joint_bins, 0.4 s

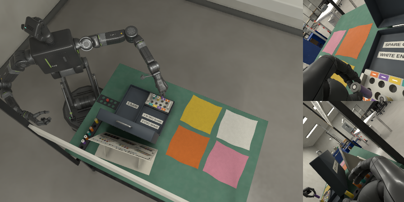R joints -4 50 -9 112 134 -37 4, 388 -167 990, -10 99 0, 99 10 0, 36, tips 15 21 124, 24 72 125, 6 72 125, -10 40 66, -21 39 60. L joints 43 90 -52 79 88 -38 -2, 445 649 954, 8 11 -99, -99 -14 -9, 13, tips 15 -32 124, 24 -60 126, 6 -59 125, -10 -43 56, -22 -42 51. Torso joints 311. Base. Camera 1252 339 2564, -43 12 -90, 30 95 -1

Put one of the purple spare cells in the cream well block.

128 128 128 128 128 128 128 96 128 128 128 128 128 128 128 128 128 128 128 128 128 128 128 129 125 130 122 130 126 123 1 128 128 128 128 128 128 128 128 128 128 128 128 128 128 128 128 128 128 128
